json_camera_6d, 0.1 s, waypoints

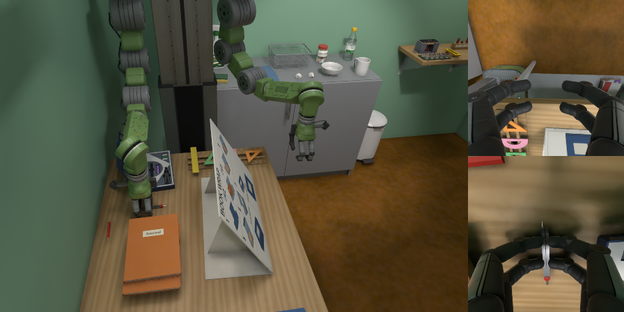R -303 182 1110, -2 78 62, -18 -62 77, 6, tips 18 -11 129, 18 10 130, -18 11 130, -18 -11 130. L 248 -6 1231, -3 78 62, 16 62 -77, 42, tips 18 29 131, 18 -29 131, -18 -29 131, -18 29 130. Base. Camera 1703, 2 -78 -63
{"right": {"position": [-0.303, 0.182, 1.110], "rotation": [-0.983, 0.097, -0.157, -0.183, -0.617, 0.765], "gripper": 0.006, "thumb": [0.018, -0.011, 0.129], "index": [0.018, 0.010, 0.130], "middle": [-0.018, 0.011, 0.130], "ring": [-0.018, -0.011, 0.130]}, "left": {"position": [0.248, -0.006, 1.231], "rotation": [0.986, -0.082, 0.142, 0.162, 0.619, -0.769], "gripper": 0.042, "thumb": [0.018, 0.029, 0.131], "index": [0.018, -0.029, 0.131], "middle": [-0.018, -0.029, 0.131], "ring": [-0.018, 0.029, 0.130]}, "base": [0.000, 0.000, 0.000]}

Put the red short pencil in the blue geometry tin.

{"right": {"position": [-0.303, 0.182, 1.111], "rotation": [-0.984, 0.094, -0.153, -0.178, -0.618, 0.766], "gripper": 0.011, "thumb": [0.018, -0.015, 0.129], "index": [0.018, 0.013, 0.130], "middle": [-0.018, 0.014, 0.130], "ring": [-0.018, -0.014, 0.131]}, "left": {"position": [0.248, -0.006, 1.230], "rotation": [0.986, -0.082, 0.142, 0.162, 0.619, -0.769], "gripper": 0.042, "thumb": [0.018, 0.029, 0.131], "index": [0.018, -0.029, 0.131], "middle": [-0.018, -0.029, 0.131], "ring": [-0.018, 0.029, 0.131]}, "base": [0.000, 0.000, 0.000]}
